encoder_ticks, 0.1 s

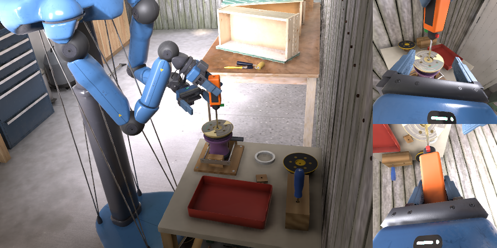R joints -37 17 136 -10 -106 7, 488 40 1125, 67 29 -68, -39 92 0, 46. L joints -21 -36 138 19 -23 161, 399 61 1023, 86 -47 -17, -48 -88 0, 94. Torso joints 684. Base. Camera 1063 -1038 1720, -48 71 -51, 86 50 -11
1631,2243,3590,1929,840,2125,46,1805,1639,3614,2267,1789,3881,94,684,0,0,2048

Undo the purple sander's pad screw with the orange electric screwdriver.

1633,2234,3587,1931,851,2126,36,1807,1640,3613,2270,1788,3878,94,684,0,0,2048
